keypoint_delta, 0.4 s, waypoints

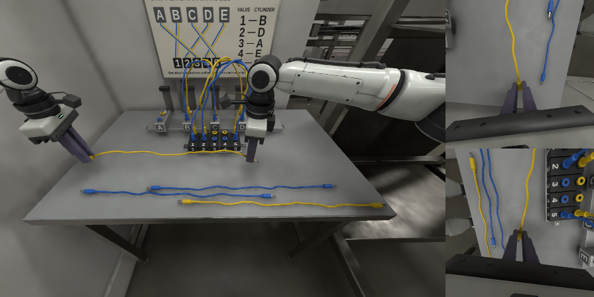R 92 356 345, 2 100 4, 22 -5 97, 13. L -450 356 342, -1 100 3, 23 3 -97, 13. Base. Head 0 43. Camera 443, 0 68 73, 100 0 0

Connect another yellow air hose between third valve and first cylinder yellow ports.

R538474505424486537435488522 L495475516576485541565486526 B499500500 E498500
